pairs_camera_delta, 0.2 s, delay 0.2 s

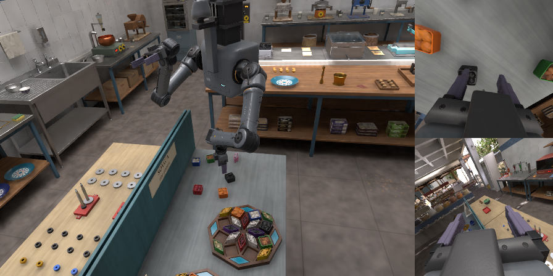R -300 -337 1224, -58 55 -61, -75 -5 66, 94. L 91 181 1655, 8 83 55, -27 -51 81, 65. Base. Camera 1143, -8 -83 -55

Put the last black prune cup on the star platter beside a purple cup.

R: position x=+0 y=+0 z=+0 | L: position x=+40 y=+21 z=-21 rotation rx=-0.5 ry=-4.8 rz=-3.2 | base forward=+0 left=+0 turn_left=+0.0
